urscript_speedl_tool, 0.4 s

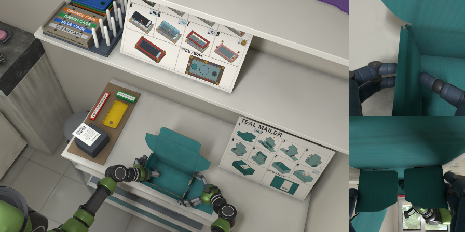R 127 1370 406, -79 50 35, -39 3 -92, 126, tips 0 -87 137, 12 68 146, -12 68 149. L -48 1386 523, 31 74 60, 90 -3 -44, 29, tips 0 25 128, 12 -20 129, -12 -20 129. Base. Camera 1407, 4 87 50, 100 -5 0

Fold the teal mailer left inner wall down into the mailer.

speedl(in_tool([0.000, 0.000, 0.000, 0.00, 0.00, 0.00]), a=5) # right
rq_move(0) # right
set_thumb([0.000, 0.001, 0.003]) # right
set_index([0.000, 0.000, 0.000]) # right
set_middle([0.000, 0.000, 0.000]) # right
speedl(in_tool([0.005, -0.001, -0.007, 0.02, 0.00, 0.01]), a=5) # left
rq_move(239) # left
set_thumb([0.000, -0.010, -0.006]) # left
set_index([0.000, 0.009, -0.003]) # left
set_middle([0.000, 0.009, -0.003]) # left
set_base([0.000, 0.000, 0.000])
